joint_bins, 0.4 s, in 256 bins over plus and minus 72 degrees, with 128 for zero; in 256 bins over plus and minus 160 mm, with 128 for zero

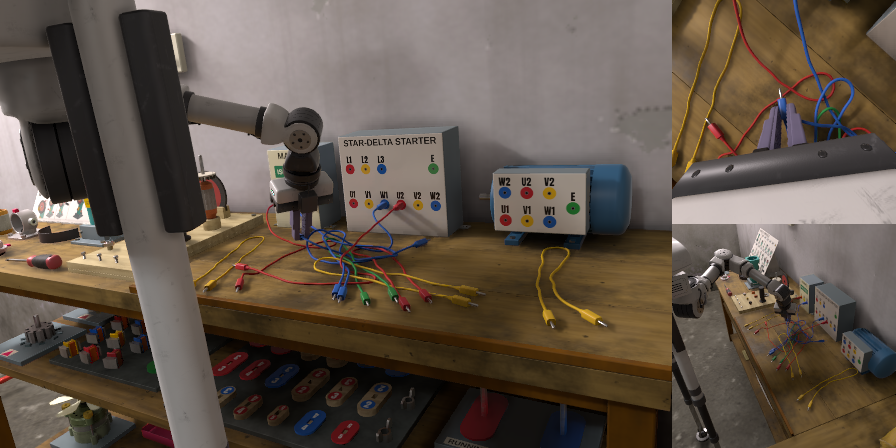R joints -40 102 104 119 107 83 62, 716 -74 47, 32 24 -92, 59 -81 0, 10. Torso joints 572. Base. Camera -287 -426 343, 93 26 -26, 24 -97 -11

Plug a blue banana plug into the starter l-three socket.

127 135 115 128 119 130 143 0 128 128 128 128
